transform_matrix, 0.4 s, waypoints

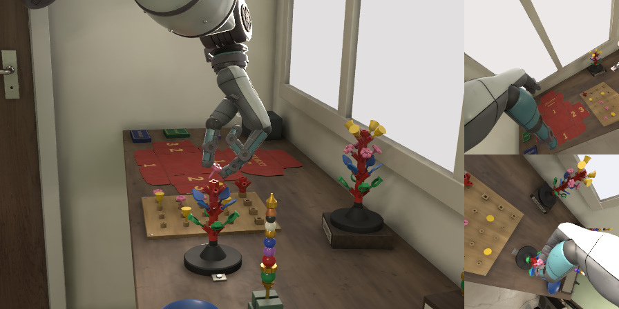R 700 -213 164, -53 -23 -82, 84 -26 -47, 5, tips 21 39 153, 24 74 154, 9 56 79. L 611 251 537, 0 0 -100, -100 0 0, 119, tips 22 14 152, 30 -130 154, 6 -130 154. Camera 481 -1182 463, 23 93 -27, 97 -24 2
right matrix: 0.105 0.841 -0.531 0.700 0.938 -0.262 -0.229 -0.213 -0.332 -0.473 -0.816 0.164; gripper: 0.005; thumb: 0.021 0.039 0.153; index: 0.024 0.074 0.154; middle: 0.009 0.056 0.079
left matrix: 0.001 -1.000 0.001 0.611 -1.000 -0.001 -0.002 0.251 0.002 -0.001 -1.000 0.537; gripper: 0.119; thumb: 0.022 0.014 0.152; index: 0.030 -0.130 0.154; middle: 0.006 -0.130 0.154

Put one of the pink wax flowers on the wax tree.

right matrix: -0.121 0.808 -0.577 0.727 0.941 -0.092 -0.326 -0.252 -0.316 -0.582 -0.749 0.172; gripper: 0.000; thumb: 0.023 0.051 0.150; index: 0.025 0.063 0.152
left matrix: 0.000 -1.000 0.000 0.611 -1.000 0.000 -0.002 0.251 0.002 0.000 -1.000 0.537
